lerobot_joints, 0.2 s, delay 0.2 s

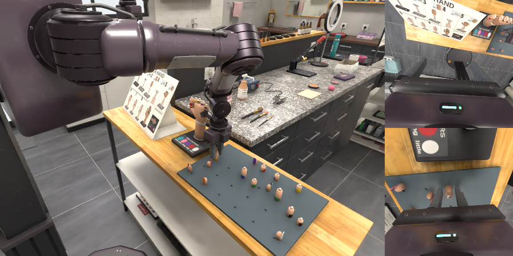R joints 87 23 -126 76 -53 6 60, 521 -161 880, 0 0 -100, 100 -7 0, 31. L joints 154 40 -136 109 -79 43 143, 443 245 1278, 0 0 -100, 0 -100 0, 110. Torso joints 860. Base. Camera -78 -618 1437, 61 61 -51, 71 -71 1
{"right_j1.pos": 87.0, "right_j2.pos": 22.6, "right_j3.pos": -126.0, "right_j4.pos": 75.8, "right_j5.pos": -53.3, "right_j6.pos": 5.8, "right_j7.pos": 59.8, "right_grip.pos": 28, "left_j1.pos": 154.2, "left_j2.pos": 40.0, "left_j3.pos": -136.1, "left_j4.pos": 108.6, "left_j5.pos": -79.2, "left_j6.pos": 42.9, "left_j7.pos": 143.1, "left_grip.pos": 100, "t1.pos": 859.8, "forward.pos": 0.0, "left.pos": 0.0, "turn_left.pos": 0.0}

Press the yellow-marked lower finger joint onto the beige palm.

{"right_j1.pos": 85.7, "right_j2.pos": 21.9, "right_j3.pos": -126.2, "right_j4.pos": 74.2, "right_j5.pos": -52.4, "right_j6.pos": 5.5, "right_j7.pos": 59.3, "right_grip.pos": 0, "left_j1.pos": 154.2, "left_j2.pos": 40.0, "left_j3.pos": -136.1, "left_j4.pos": 108.6, "left_j5.pos": -79.1, "left_j6.pos": 42.8, "left_j7.pos": 143.2, "left_grip.pos": 100, "t1.pos": 859.8, "forward.pos": 0.0, "left.pos": 0.0, "turn_left.pos": 0.0}
